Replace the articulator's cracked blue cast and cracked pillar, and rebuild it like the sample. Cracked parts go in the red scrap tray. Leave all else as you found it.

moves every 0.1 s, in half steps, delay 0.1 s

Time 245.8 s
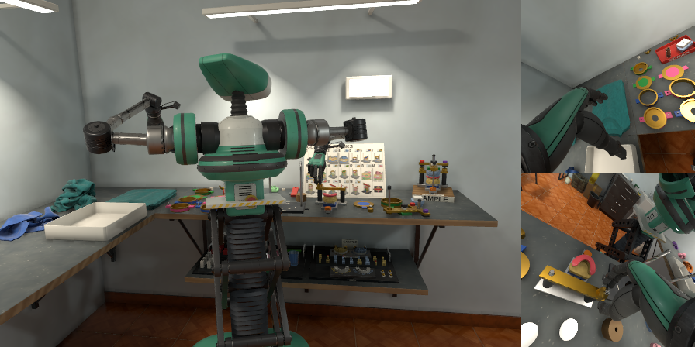C510 R570598720499600500468500405033t515523624i524571625m507571625r490540566l478539559e599532669 L385541703500600500515500401096t515512623i521394624m504394625r487393622l472396602e353526608

R501510498499462497500
hold
R500500500
hold
Rt500502500i500498500m500497500
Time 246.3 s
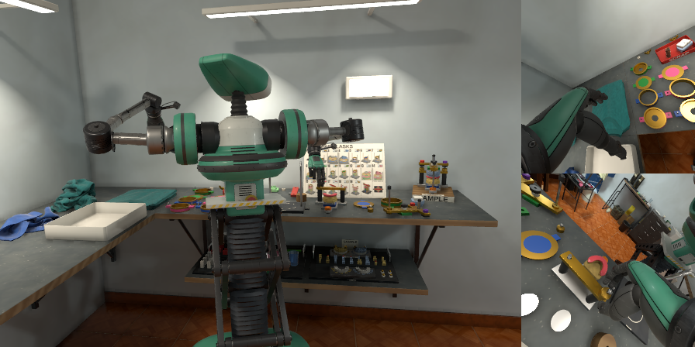C510 R570600720501600500501500400033t515523624i524571625m507571625r490540566l478539559e597533673 L385541702500600500515500401096t515512623i521394624m504394625r487393622l472396602e353526608

R498500499501500503500t500507500i500493500m500495500
Rt500509500i500491500
Rt500503500i500496500m500495500
Rt500498500i500496500m500495500
Rt500500499i499500500m499500500
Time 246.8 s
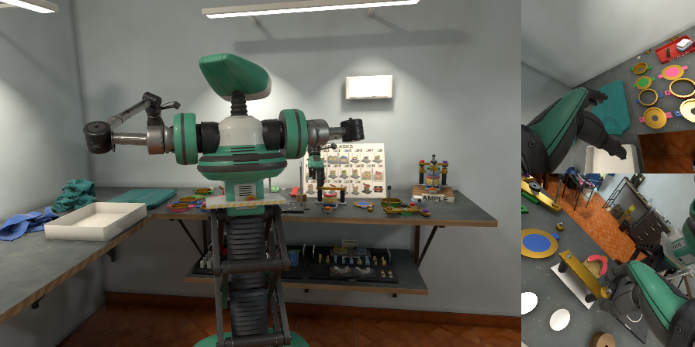C510 R570600720500600500501500400022t515528624i524564625m507565625r490540566l478539559e597533672 L385541702500600500515500401096t515512623i521394624m504394625r487393622l472396602e353526608

R500500500500504500500t501509498i499496499m499498499r500500499l500500499
R500500500500522500500t502517496i499493498m499495498r500500497l501500497
R501500503500546500500t501512497i499495498m500496498e506494492
R502500501500574500500t501511497i499494498r500500497
R502500501500596500500t502513497i499492498m500496498r500500497l500500498
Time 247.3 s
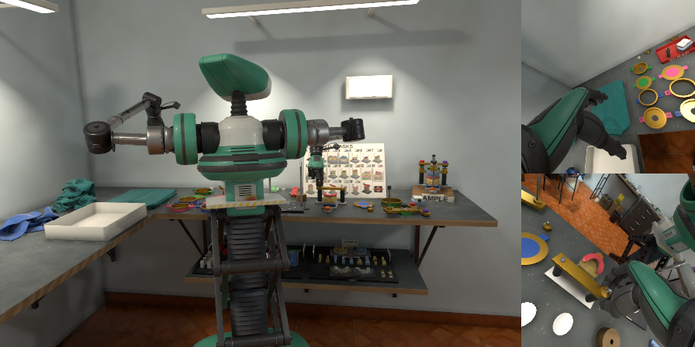C510 R570600720500600500480500402018t514530624i524564625m506563624r490540563l479540557e598532671 L385541703500600500515500401096t515512623i521394624m504394625r487393622l472396602e353526608

R503500499499608502500t502514496i499491498m500494498l500500498
R503498499499610502500t503516495i498490497r500500497l500500498
R503500497499610502500t503518494i498489496m500493497r500500497l501501498
R503500497502612501500m500492497l500501498
R502498496502612501500r500501497l500501498
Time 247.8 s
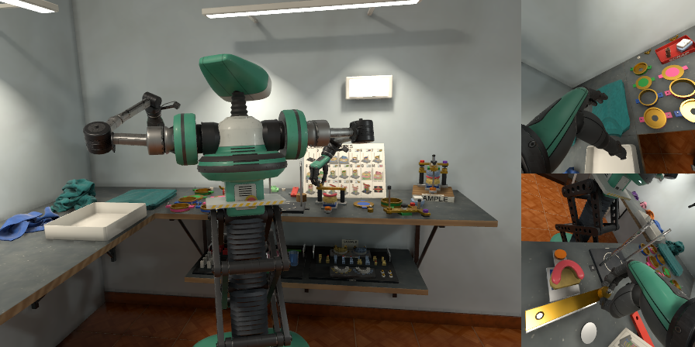C510 R570601720500600499409500458017t514531623i524563625m506564624r491540559l479540554e604533658 L385541703500600500515500401096t515512623i521394624m504394625r487393622l472396602e353526608

R502498496500612500500t504518494l500501498
R500500496500610500500
R500500494502610501500r499501499l500501499e503492398
R500500494502604501500
R498500495502596501500
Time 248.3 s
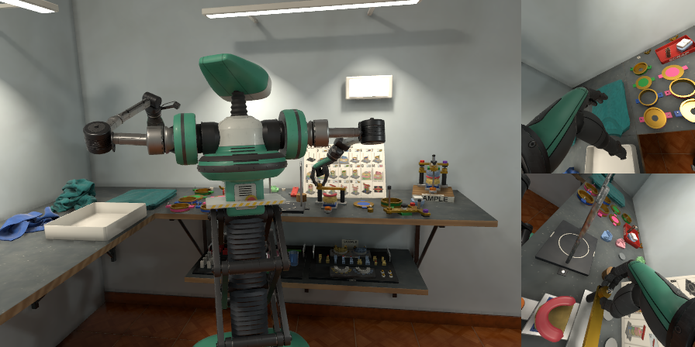C510 R570601720500600500414500552017t514531623i524563625m506564625r490541557l478542551e608531634 L385541703500600500515500401096t515512623i521394624m504394625r487393622l472396602e353526608

R498502495500588500500t505517495r500502499
R497500497500582500500e494482467
R497500497500578500500e495494474
R497500497501574498500
R496500498501568498500e500514496
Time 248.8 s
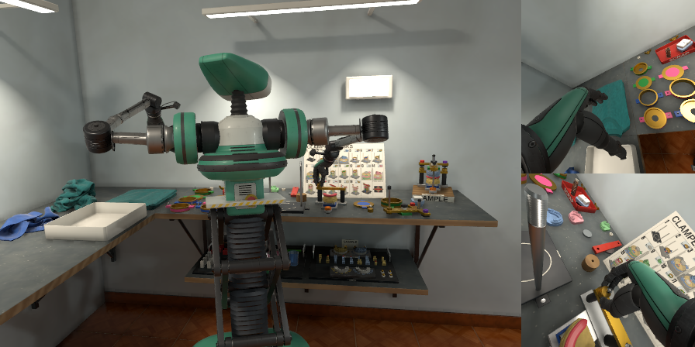C510 R570601719499600500472500596017t515531624i524564625m506564625r490543556l478542551e607527622 L385541703500600500515500401096t515512623i521394624m504394625r487393622l472396602e353525608

R496500500501548498500
R497500501501524498500
hold
hold
Rt504516495i498490497m499493497
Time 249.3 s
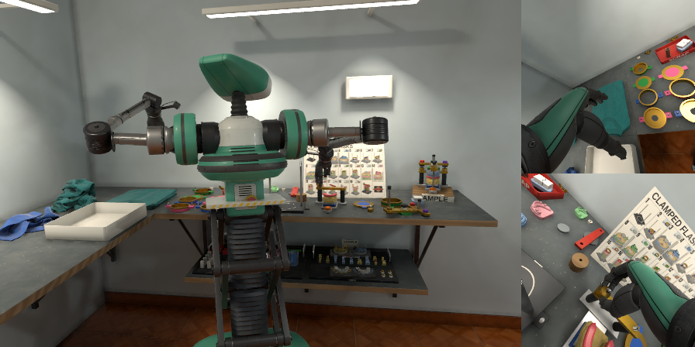C510 R570601719500600500500500600017t515531624i524563625m506563624r490543556l478542551e607529621 L385541702500600500515500401096t515512623i521394624m504394625r487393622l472396602e353526608

R498500499500492500500t502507498i499496499m500497499
R499498497500468500500t500499500i500501500m501500500
R500496496500442500500t500499500m501501500
R500494496500428500500t500498500i500501500m500502500
R501490498500426500500t500497500i500501500m500502500
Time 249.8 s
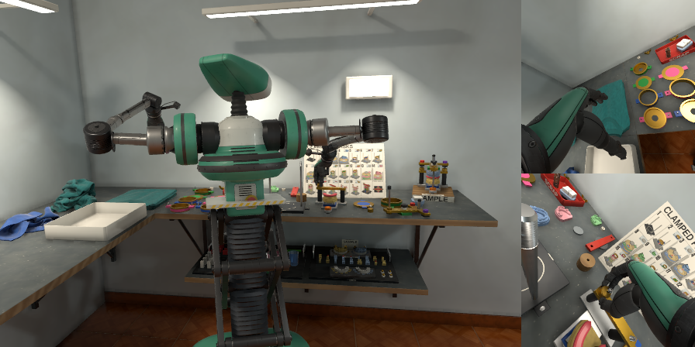C510 R570600719500600500474500596021t515530624i524566625m507566625r490543556l478542551e607527621 L385541703500600500515500401096t515512623i521394624m504394625r487393622l472396602e353526608

R503488499500424500500t500496500i500503499m500503499
R503488499502416501500t500495501i500505500m500504500r500498504l501498502
R502490501502406501500m500504500l500499503
R500492504502396501500t500497500i499502500m500502500r500498507l501498506
R500494504500386500500i499500500r500500504l500499505
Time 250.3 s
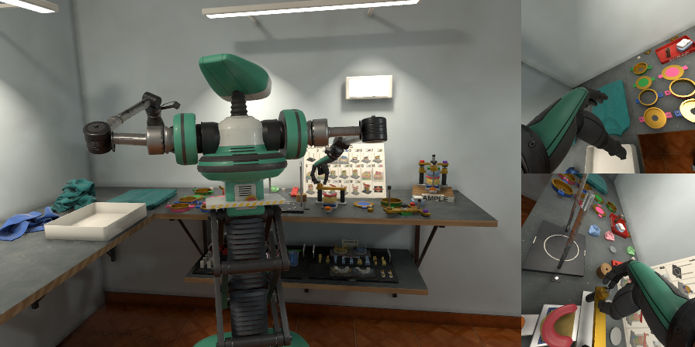C510 R571598719500600500416500555032t515524625i524571625m506571625r490541559l478540553e608529627 L385541702500600500515500401096t515512623i521394624m504394625r487393622l472396602e353526608

R500496504500380500500t500499500m500499500r500500504l500499502
R498498504501376498500r500500502l500500502
R498500504501376498500r500500502
R498502504499376497500r500500502
R497504503499376497500l500500501e468504595
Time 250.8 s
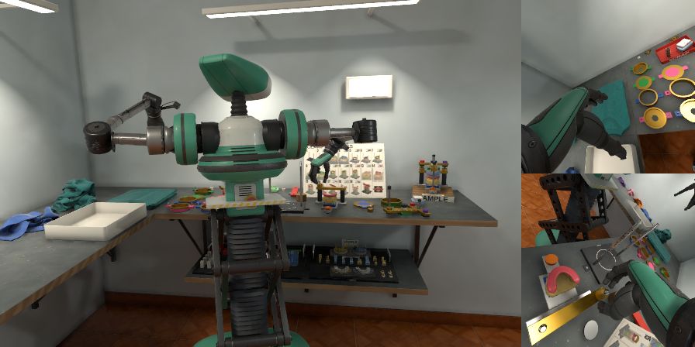C510 R571597720499600501411500455033t515523625i523571625m506571625r490541564l478539558e606532652 L385541702500600500515500401096t515512623i521394624m504394625r487393622l472396602e353526608

R497506501499376497500r500499501
R498508499500382496500e470494563
R497516497500396496500l501500501e477498547
R499516497501420498500
R501512498499456497500
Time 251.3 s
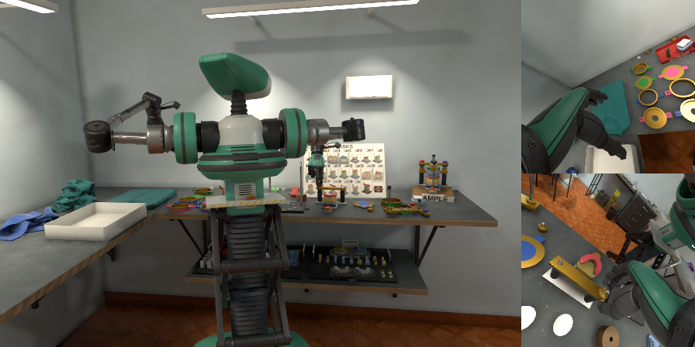C510 R570599720499600500489500401033t515523625i523571625m506571625r490540566l479539559e598532670 L385541702500600500515500401096t515512623i521394624m504394625r487393622l472396602e353525608

hold
R500500500501498498500
hold
Rt500502500i500499500m500499500
Rt500506500i500494500m500496500
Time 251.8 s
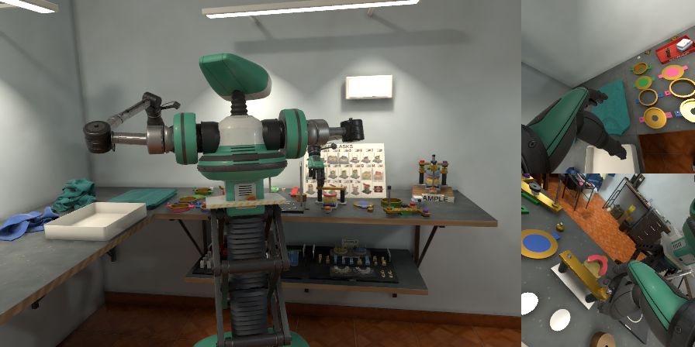C510 R570600720500600500501500400033t515523625i523571625m506571625r490540566l479539560e597533672 L385541702500600500515500401096t515512623i521394624m504394625r487393622l472396602e353525608

R501500498i500493500m500496500
Rt500505500i500496500m500496500
Rt500502500i500495500m500496500
Rt500500499m500496500
Rt500503499i501500500m499500500
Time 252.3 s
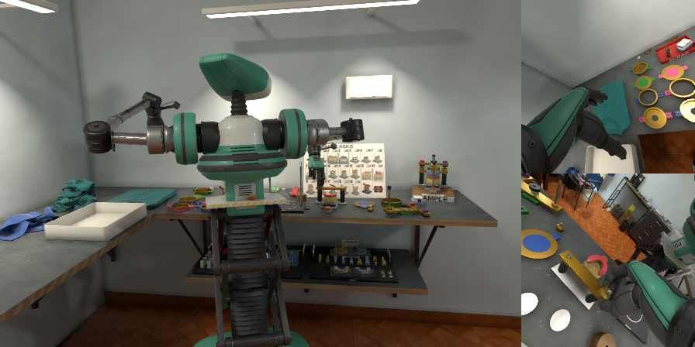C510 R570600720500600500501500400022t515527625i524564625m506565625r490540566l479539560e597533672 L385541703500600500515500401096t515512623i521394624m504394625r487393622l472396602e353525608

R500500500500518500500t501510498i500498499m500498499r500500499l500500499
R501500503500540500500t501514496i499496498m500497498r500500497l500500497
R501500503500570500500t501511498i499496499m500497499
R502500501499592502500t502512497i499495499m500496499r500500497
R502500501501606503500t502512497i499493498m500494498r500500497l501501498
